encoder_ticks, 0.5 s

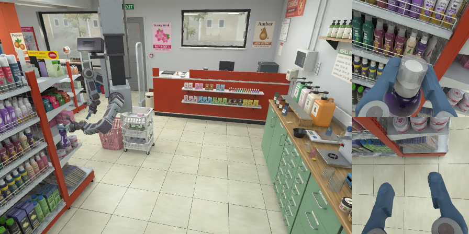R joints 131 -9 22 144 35 36 -131, 313 -200 142, 52 -14 -84, -26 -97 0, 46. L joints 50 69 92 125 -34 27 57, 458 189 243, 93 -36 -9, -36 -93 0, 24. Torso joints 593. Base. Camera 32 1744 934, -26 -87 -41, -96 29 0
3543,1942,2296,3686,2450,2457,558,46,2617,2829,3097,3471,1662,2354,2699,24,593,0,0,2048

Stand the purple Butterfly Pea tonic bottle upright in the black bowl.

3541,1942,2294,3688,2450,2463,559,46,2616,2828,3097,3472,1660,2355,2698,15,593,-140,45,2224
